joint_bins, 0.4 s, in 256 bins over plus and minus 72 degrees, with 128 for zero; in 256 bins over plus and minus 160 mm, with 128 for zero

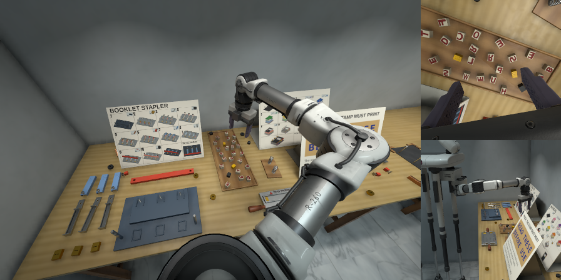R joints 53 104 -90 88 -76 91 77, 793 -82 979, 0 -1 -100, -67 -74 1, 82. Torso joints 623. Base. Camera 252 7 1419, 72 6 -69, 8 -100 0

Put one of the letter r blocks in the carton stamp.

129 118 125 134 118 124 72 74 128 128 128 128
